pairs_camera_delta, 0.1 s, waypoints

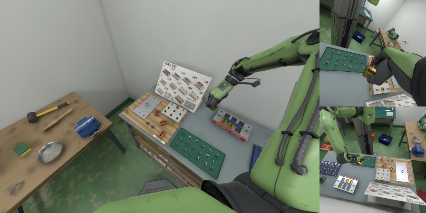R 300 -7 595, 1 63 78, -89 36 -28, 29, tips 14 24 124, 23 68 125, 6 68 125, -10 43 55. Base. Camera 721, 0 -64 -77

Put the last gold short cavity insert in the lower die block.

position x=+4 y=+2 z=+3 rotation rx=+1.4 ry=+1.9 rz=+2.7 grip=-14 thumb thumb_x=+1 thumb_y=+19 thumb_z=-5 index index_x=-1 index_y=-10 index_z=-2 middle middle_x=+0 middle_y=-10 middle_z=-4 ring ring_x=+0 ring_y=-1 ring_z=+1 | base forward=+0 left=+0 turn_left=+0.0
